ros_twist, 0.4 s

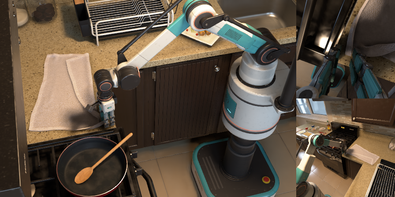R 758 45 943, 0 0 -100, 20 -98 0, 28. Camera 892 1272 2446, -17 -65 -74, -97 25 1

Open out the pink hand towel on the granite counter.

twist: {linear: {x: -0.012, y: 0.052, z: 0.068}, angular: {x: 0.02, y: -0.01, z: 0.02}}
gripper: {position: 0.028}
